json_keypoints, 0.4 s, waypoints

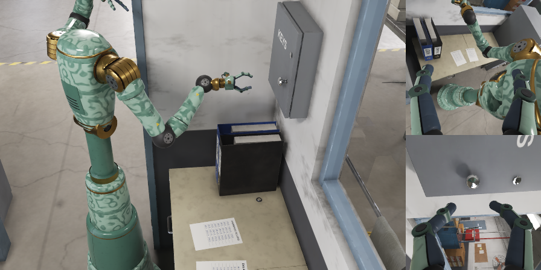R 422 -421 686, 71 -70 0, 0 0 100, 37, tips 0 -25 96, 0 23 96. L 245 69 898, 2 -82 -58, -88 -28 37, 83, tips 0 50 96, 0 -49 97. Camera -790 -1164 1519, 62 49 -61, 63 -78 1
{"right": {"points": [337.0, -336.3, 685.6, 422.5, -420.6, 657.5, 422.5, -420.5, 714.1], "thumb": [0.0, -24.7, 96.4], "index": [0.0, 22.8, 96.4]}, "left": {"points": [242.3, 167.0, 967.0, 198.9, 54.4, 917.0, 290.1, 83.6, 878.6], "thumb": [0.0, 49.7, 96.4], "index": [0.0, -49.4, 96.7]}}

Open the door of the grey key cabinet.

{"right": {"points": [414.0, -420.8, 684.5, 499.6, -505.0, 652.8, 499.4, -504.9, 716.8], "thumb": [0.0, -27.7, 96.4], "index": [0.0, 26.8, 96.4]}, "left": {"points": [242.5, 166.2, 967.0, 199.1, 53.6, 916.9, 290.4, 82.8, 878.7]}}
